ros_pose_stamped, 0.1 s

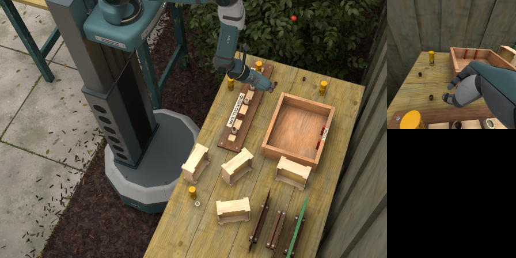R 535 145 66, 23 52 -83, 91 -41 0, 4, tips 15 33 124, 16 61 125, 6 43 74. Camera 800 -906 1662, -25 42 -87, 92 39 -8
pose: {position: {x: 0.5354, y: 0.1451, z: 0.0658}, orientation: {x: -0.801, y: -0.521, z: -0.246, w: 0.161}}
gripper: {position: 0.0042}
thumb: {thumb_x: 0.0154, thumb_y: 0.0328, thumb_z: 0.1236}
index: {index_x: 0.0156, index_y: 0.0607, index_z: 0.1245}
middle: {middle_x: 0.0064, middle_y: 0.0434, middle_z: 0.0735}

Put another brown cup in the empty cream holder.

pose: {position: {x: 0.5377, y: 0.1589, z: 0.0578}, orientation: {x: -0.784, y: -0.570, z: -0.198, w: 0.147}}
gripper: {position: 0.0023}
thumb: {thumb_x: 0.0153, thumb_y: 0.0342, thumb_z: 0.1239}
index: {index_x: 0.0155, index_y: 0.0594, index_z: 0.1248}
middle: {middle_x: 0.0064, middle_y: 0.0434, middle_z: 0.0705}
